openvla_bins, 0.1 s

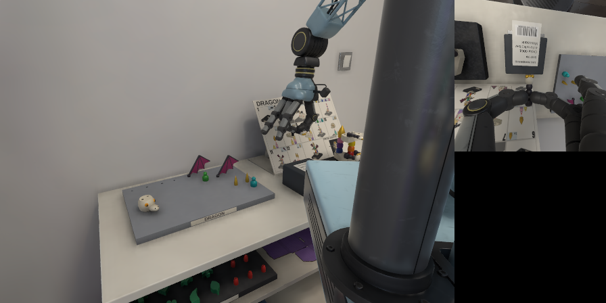R 232 -68 843, -7 96 28, -88 7 -47, 3, tips 0 -16 158, 30 94 176, 0 10 160, -30 107 171. Camera 409, -4 -94 -34

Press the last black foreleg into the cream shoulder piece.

146 125 128 127 128 129 0 128 128 128 128 128 128 128 128 128 128 128 128
